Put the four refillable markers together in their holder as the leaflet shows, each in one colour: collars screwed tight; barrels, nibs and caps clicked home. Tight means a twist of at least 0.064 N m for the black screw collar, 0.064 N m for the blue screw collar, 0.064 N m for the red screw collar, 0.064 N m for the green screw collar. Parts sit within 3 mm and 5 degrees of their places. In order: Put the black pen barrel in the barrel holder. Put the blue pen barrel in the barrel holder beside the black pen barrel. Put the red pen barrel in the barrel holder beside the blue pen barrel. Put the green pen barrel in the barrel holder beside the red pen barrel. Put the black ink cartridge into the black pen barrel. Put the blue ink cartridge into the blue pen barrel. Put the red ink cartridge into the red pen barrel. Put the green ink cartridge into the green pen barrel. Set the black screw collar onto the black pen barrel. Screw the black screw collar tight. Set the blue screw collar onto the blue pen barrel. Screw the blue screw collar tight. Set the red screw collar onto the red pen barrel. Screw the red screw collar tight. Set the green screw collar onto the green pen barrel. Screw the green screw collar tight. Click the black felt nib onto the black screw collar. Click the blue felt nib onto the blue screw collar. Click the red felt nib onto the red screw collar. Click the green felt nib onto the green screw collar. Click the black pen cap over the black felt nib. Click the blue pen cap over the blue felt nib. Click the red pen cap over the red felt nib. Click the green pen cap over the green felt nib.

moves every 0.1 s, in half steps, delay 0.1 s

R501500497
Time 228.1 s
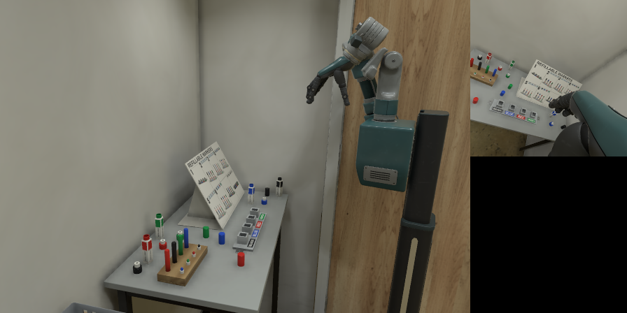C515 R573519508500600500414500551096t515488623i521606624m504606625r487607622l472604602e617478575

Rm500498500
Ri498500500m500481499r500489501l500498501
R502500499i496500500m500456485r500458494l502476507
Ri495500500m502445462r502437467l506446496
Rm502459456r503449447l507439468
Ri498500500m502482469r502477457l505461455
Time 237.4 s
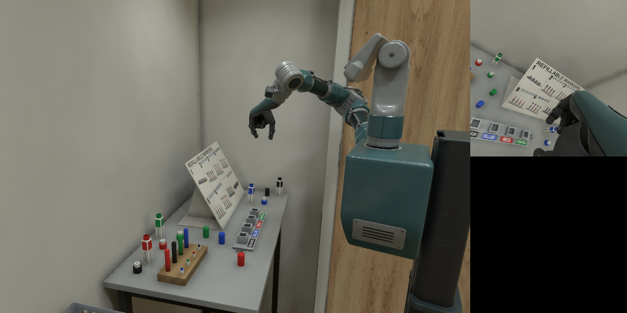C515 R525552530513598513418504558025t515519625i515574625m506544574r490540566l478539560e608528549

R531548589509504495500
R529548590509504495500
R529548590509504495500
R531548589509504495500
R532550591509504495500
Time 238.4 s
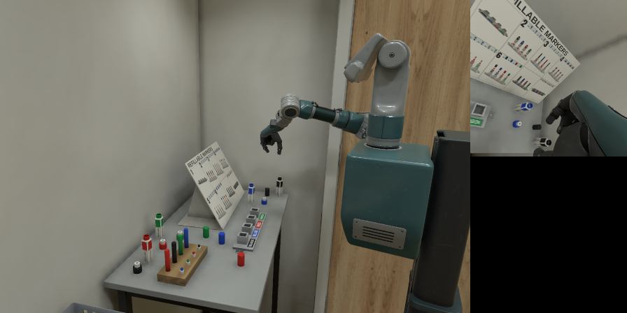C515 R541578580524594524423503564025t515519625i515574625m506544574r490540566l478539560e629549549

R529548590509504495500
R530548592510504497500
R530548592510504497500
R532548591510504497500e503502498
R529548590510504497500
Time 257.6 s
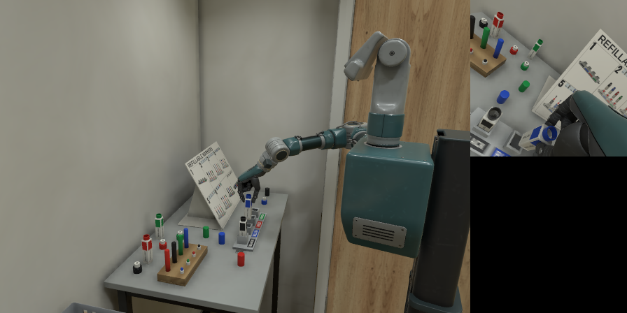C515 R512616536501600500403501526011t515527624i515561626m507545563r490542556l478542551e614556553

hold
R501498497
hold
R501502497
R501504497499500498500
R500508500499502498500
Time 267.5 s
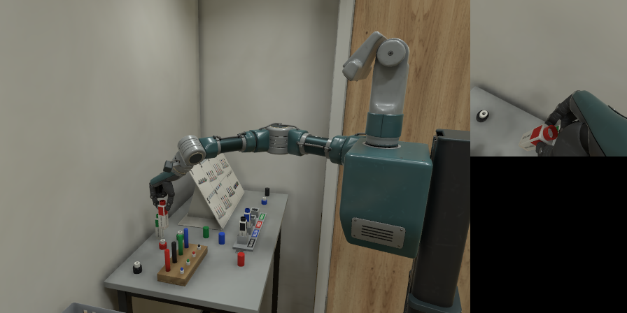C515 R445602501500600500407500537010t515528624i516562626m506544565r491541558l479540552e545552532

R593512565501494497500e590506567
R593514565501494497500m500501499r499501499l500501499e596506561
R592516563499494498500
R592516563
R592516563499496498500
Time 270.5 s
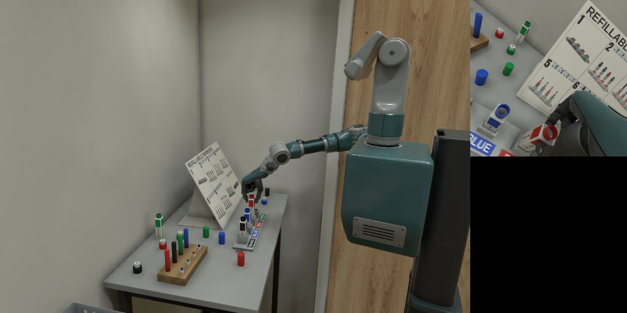C515 R516621554500600500404500528011t515528624i516562626m506545563r490543556l478541551e621558552

hold
hold
hold
R501510497t503520493i503480492r500500501l500500501
R501520497t504529489i505472487
R501526497t504530488i505471486
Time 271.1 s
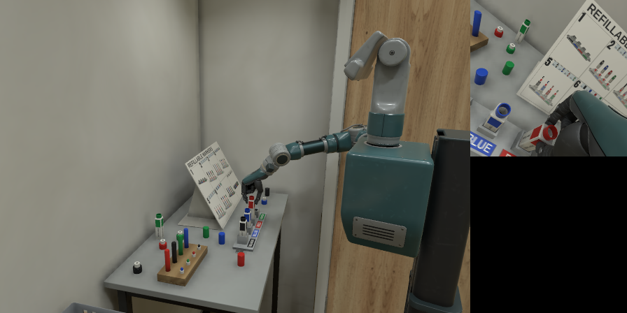C515 R516623554500600500404500528010t516529624i516562625m506545563r490542556l478541551e621559552

R502528496i506471486
R503530498t504530488r500501499l500500499
R503534498
R503532498
hold
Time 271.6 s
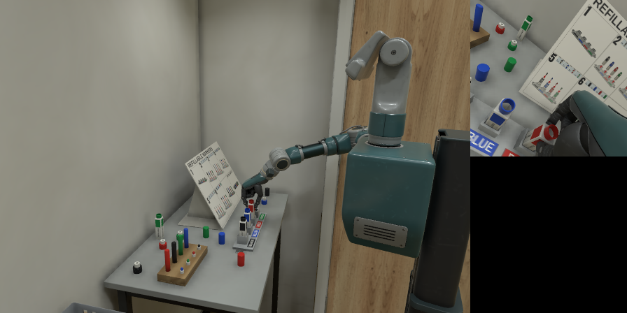C515 R516628554500600500404499528009t515529624i515561625m506545563r490543556l478541551e620560552

hold
R503506498t503523492i504478491
R503500498t501508498i501492498
Rt500499500i500501500
R501500497t500499500
Rt500499500i500502500
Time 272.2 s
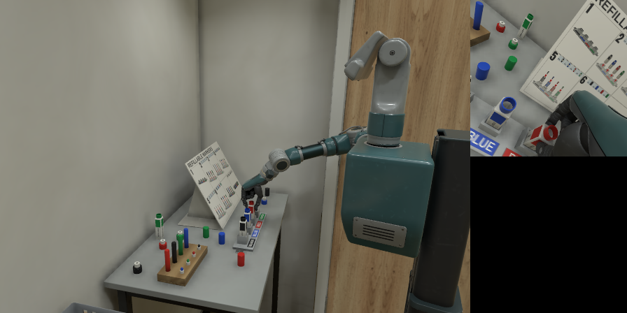C515 R516628554500600500404500528013t515526624i515563625m506545563r490543556l478541551e620560552

R502494496t500498500i500502500
R502474496t500495500i500507500m500500502r500499501l500499501
R500450496t500492500i500510500m500501504r500499502l501497503
R486432485t500494500m500500505r500498506l501499504
R470430467501498502500t500497500m500500506r500499504l501499503e478484506
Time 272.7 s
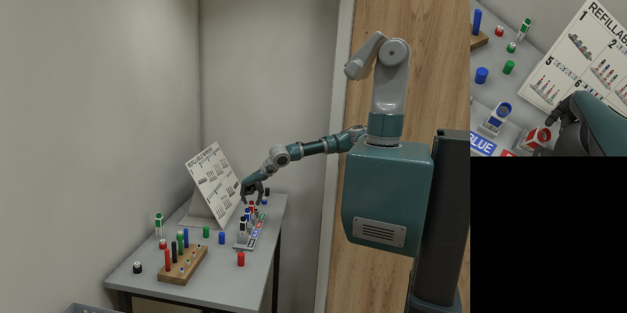C515 R516619553500600500404500528025t515519624i515573625m506545567r490542558l478539553e621558552

R449452447m500499505r500499507l501500505e452486510
R433480433502498503500m500499505r500499505
R421498428500496504500r500499503l500500503
R419500432500496504500m500499502r500500502l500500502
R416500439500498504500r500500501
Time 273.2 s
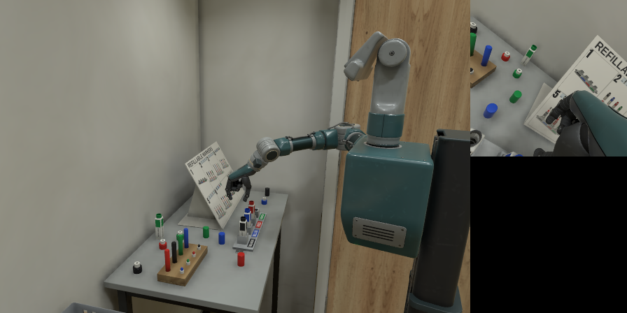C515 R496613536497600501403497525025t515519624i515574625m506543574r490540566l478539559e603557554

R413500445501498506500m500500501
R407502451501496506500e404506488
R403500460503496505500e406500484
R401502469503498505500
R401502476501498506500
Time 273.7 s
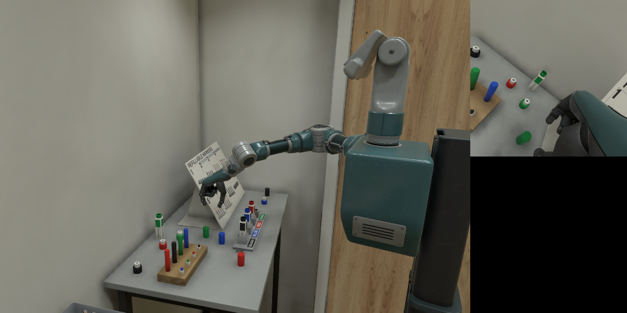C515 R473614526493600502403493523025t515519624i515574625m506544574r490540566l479539559e578559550

R398502482501498506500
R398502490501496506500
R396502498501496506500
R398502506501498506500e420508453
R400504512503498505500e421504447
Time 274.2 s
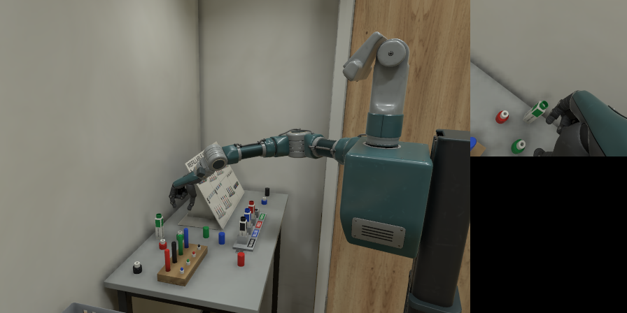C515 R446615525489599502403489521025t515519624i515574625m506544574r490540566l479539559e556562540

R409506516503498505500
R433514513
R459518509500500504500
R484516505
R497506502
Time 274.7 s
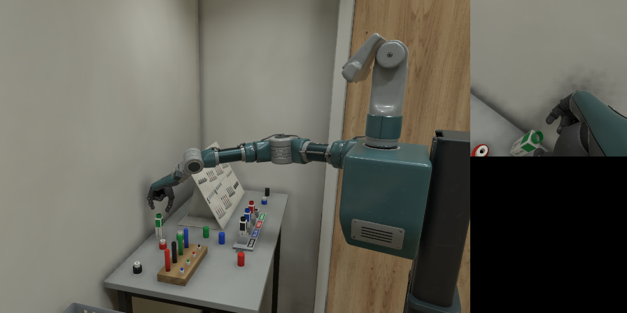C515 R431619527487599502403487519025t515519624i515574625m506544574r490540566l479539559e544565530

hold
hold
R502514499
R504528500
R503538498
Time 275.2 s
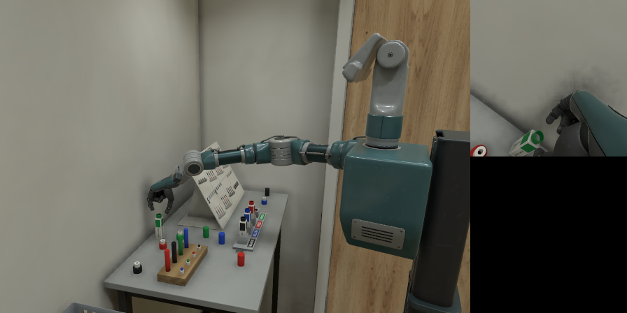C515 R431621528487599502403486519025t515519624i515574625m506544574r490540566l479539559e544566530

R503536498
R502534496
R502528496
R501516495
R501504497
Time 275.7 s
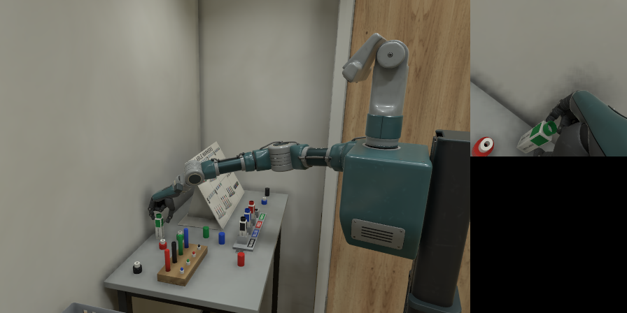C515 R431629528487599502403486520025t515519624i515574625m506544574r490540566l479539559e543571529

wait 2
Rt500502501i499497500
Rt500504501i499495500
Rt500505500i500495500
Rt500505500i500495500
Rt500505500i500494500
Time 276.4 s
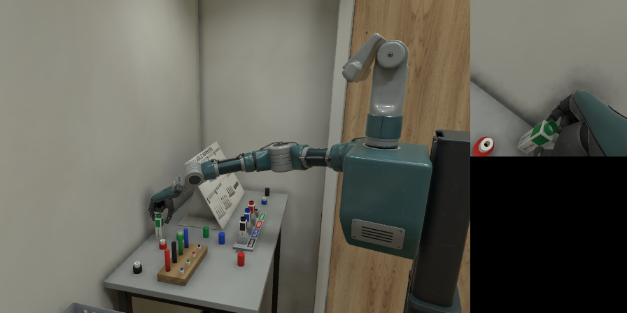C515 R431629528487599502403486520019t515523625i515570625m506544574r490540566l479539559e543571529

Rt500504500
Rt500505500i500494500
Rt500505500i501494500
Rt500502500i500499500
Rt501505498i501495498m500500499
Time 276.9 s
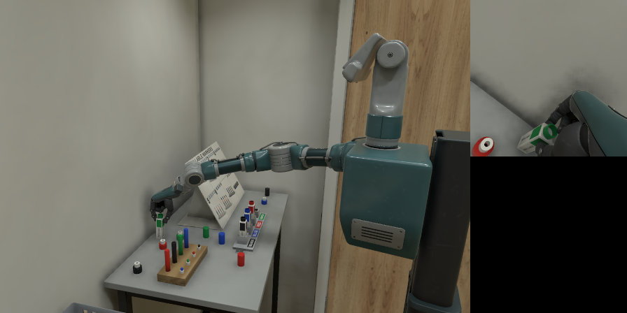C515 R431629528487599502403486520011t515528625i515564626m507544574r490540566l479539559e543571529

R502500496t501510497i502490497m500500497r500500497l500501498
Rt501513496i502486496l501500497
R502494496m500500497r500500497l501501497
R501472497t501513497m500500497r500500497l501501498
R508448498m500500497r500500497l501500498e509470511
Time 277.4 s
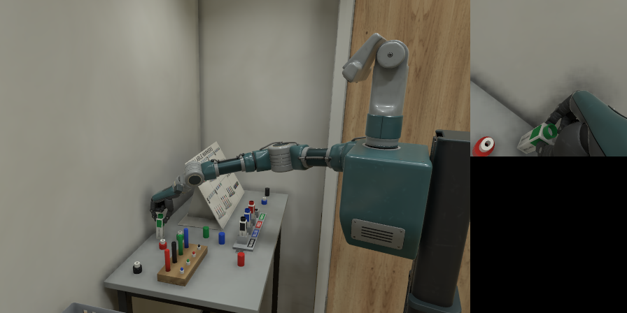C515 R431628528487599502403486520010t515529624i515562625m507544570r490540562l479540556e543570529

R540436497m500500497r500500497l500500498e535460538
R575440496500502500500
R600452500m500500497r500501497l500500498
R606458501
R609462506m500500497r500501498l500501498
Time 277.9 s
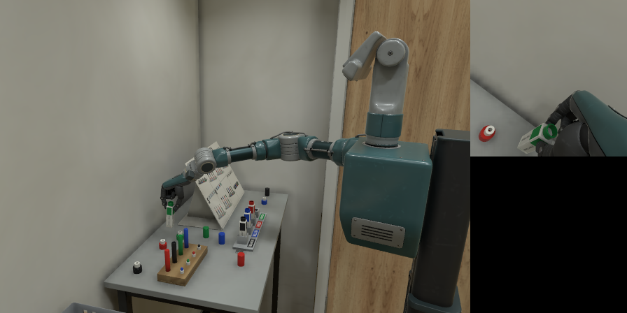C515 R449614528486599503403486521010t515529624i515562626m507544566r490541558l479540553e560562543

R608464512501502497500e595478545
R607466519m500501497r499501498e598476538
R606468524e601478532
R607472533499500498500r500501499l500501499
R606474539499502498500
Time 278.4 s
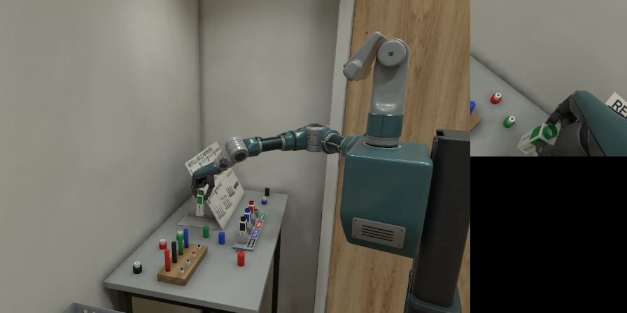C515 R474606534486599504403486522010t515529624i515562626m507545563r490542556l478541552e587556553

R601476546
R598480553
R593484560499500498500
R589486565499502498500
R586488572
